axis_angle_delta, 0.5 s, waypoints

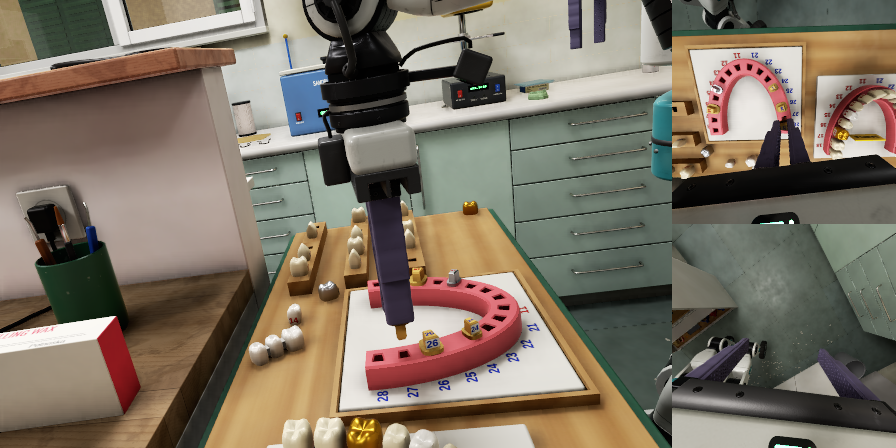R 407 -375 261, 0 0 -100, 0 -100 0, 128. L 172 660 104, 0 0 -100, -76 65 0, 13. Base. Camera -113 957 322, 72 -62 -31, -68 -72 -16

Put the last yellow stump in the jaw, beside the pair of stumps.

right position: 0.0 0.0 0.0
left position: 0.0 0.0 -2.2; gripper: 0.0
base: 0.0 0.0 0.0
